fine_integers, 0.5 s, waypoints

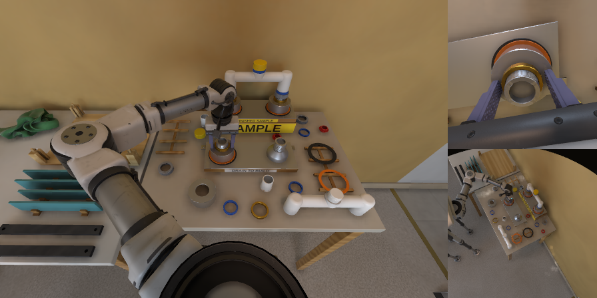R 739 72 884, -1 0 -100, -16 99 0, 66. Base. Camera 248 9 1420, 66 8 -75, 11 -99 0
73923,7196,88414,2488,-31261,-43,6600,0,0,0

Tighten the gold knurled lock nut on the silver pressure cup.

73918,7208,88496,17833,-25867,-63,5000,12,-1,0
